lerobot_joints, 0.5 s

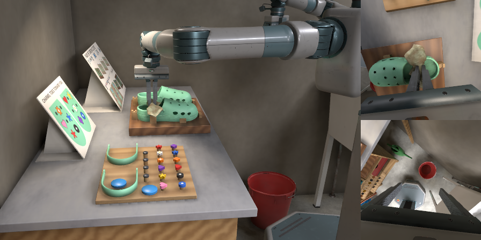R joints 99 33 -78 116 -76 102 -96, 506 -124 248, 0 0 -100, 0 -100 0, 128. L joints 93 78 -98 97 -90 85 -13, 521 581 84, 0 1 -100, 52 86 1, 8. Torso joints 653. Base. Camera -581 1276 501, 75 -57 -34, -60 -80 0
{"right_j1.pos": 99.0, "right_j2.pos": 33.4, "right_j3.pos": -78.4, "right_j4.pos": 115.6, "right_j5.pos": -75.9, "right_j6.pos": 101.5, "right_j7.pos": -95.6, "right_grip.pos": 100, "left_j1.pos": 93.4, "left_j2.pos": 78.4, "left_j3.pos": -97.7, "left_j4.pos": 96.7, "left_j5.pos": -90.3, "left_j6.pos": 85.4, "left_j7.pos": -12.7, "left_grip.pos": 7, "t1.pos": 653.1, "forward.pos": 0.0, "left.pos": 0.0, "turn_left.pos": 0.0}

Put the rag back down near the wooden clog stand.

{"right_j1.pos": 99.0, "right_j2.pos": 33.4, "right_j3.pos": -78.2, "right_j4.pos": 115.5, "right_j5.pos": -75.8, "right_j6.pos": 101.7, "right_j7.pos": -95.7, "right_grip.pos": 100, "left_j1.pos": 96.0, "left_j2.pos": 77.9, "left_j3.pos": -101.0, "left_j4.pos": 96.2, "left_j5.pos": -89.5, "left_j6.pos": 84.7, "left_j7.pos": -12.7, "left_grip.pos": 3, "t1.pos": 651.7, "forward.pos": -0.1, "left.pos": -0.1, "turn_left.pos": 0.0}
